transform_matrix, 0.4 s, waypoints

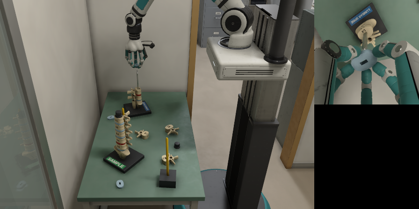R 526 -258 1043, 0 0 -100, 93 37 0, 26, tips 0 -28 146, 27 -9 146, 11 14 146, -10 14 146, -28 -9 146. Base. Camera 396 1250 1679, 1 -86 -51, -100 -1 0
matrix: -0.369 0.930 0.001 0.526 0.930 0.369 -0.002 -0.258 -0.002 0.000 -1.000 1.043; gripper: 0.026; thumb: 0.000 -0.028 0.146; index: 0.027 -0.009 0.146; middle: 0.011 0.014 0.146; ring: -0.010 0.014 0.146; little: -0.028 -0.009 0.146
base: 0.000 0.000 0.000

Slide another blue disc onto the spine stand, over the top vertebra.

matrix: -0.355 0.935 -0.001 0.526 0.935 0.355 -0.005 -0.257 -0.004 -0.002 -1.000 1.024; gripper: 0.011; thumb: 0.000 -0.020 0.142; index: 0.018 -0.008 0.143; middle: 0.009 0.008 0.144; ring: -0.008 0.008 0.143; little: -0.019 -0.007 0.143
